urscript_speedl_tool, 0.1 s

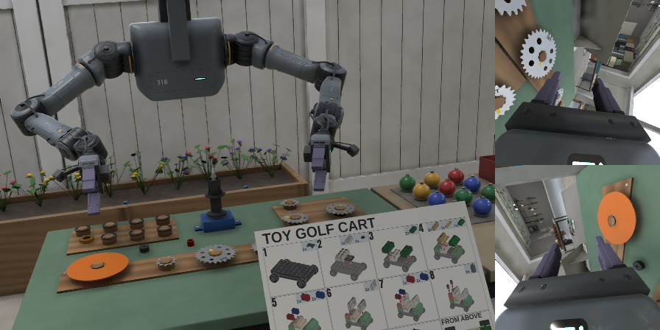R -411 421 1233, 20 37 -91, -8 93 37, 66. L 156 423 1314, -20 38 -90, -8 -93 -37, 62. Base. Camera 581, -2 28 96, 100 6 0

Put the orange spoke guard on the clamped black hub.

speedl(in_tool([0.003, 0.082, 0.035, 0.00, 0.00, 0.00]), a=5) # right
rq_move(76) # right
speedl(in_tool([0.003, -0.094, 0.029, 0.00, 0.00, 0.00]), a=5) # left
rq_move(87) # left
set_base([0.000, 0.000, 0.00])
